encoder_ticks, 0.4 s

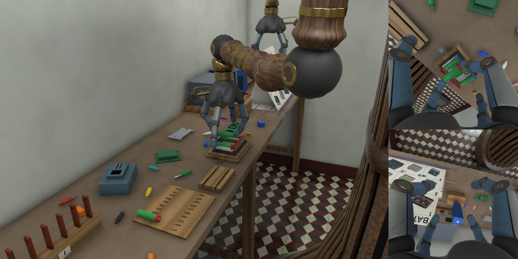R joints 101 77 -119 118 63 -71 -33, 399 -550 277, 0 0 -100, 53 85 0, 121, tips 0 -70 179, 70 0 179, 0 70 179, -70 0 179. L joints -21 0 -22 96 0 -96 -132, 419 -71 102, 0 1 -100, 100 10 0, 59, tips 0 38 179, 115 0 177, 0 -41 179, -115 0 177. Torso joints 634. Base. Camera 35 820 513, 46 -80 -39, -88 -47 -5
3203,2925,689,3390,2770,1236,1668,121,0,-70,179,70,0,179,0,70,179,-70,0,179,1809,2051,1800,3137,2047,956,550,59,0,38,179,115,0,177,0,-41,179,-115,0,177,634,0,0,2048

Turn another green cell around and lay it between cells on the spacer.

3203,2925,689,3390,2770,1236,1668,121,0,-71,178,70,0,179,0,70,179,-70,0,179,1801,2062,1790,3112,2056,974,523,45,0,30,175,115,0,177,0,-28,174,-116,0,177,634,0,0,2048
